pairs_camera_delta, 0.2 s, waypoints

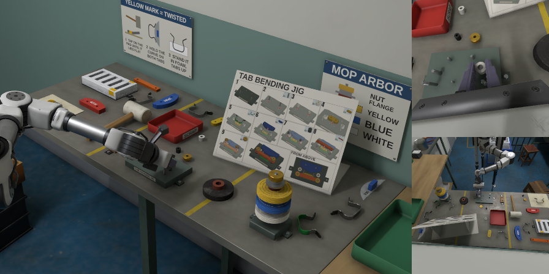R -116 77 1727, 41 23 88, 84 30 -46, 20. Base. Camera 1816, 2 -86 -52

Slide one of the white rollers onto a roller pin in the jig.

position x=+0 y=+6 z=+4 grip=-20 | base forward=+0 left=+0 turn_left=+0.0
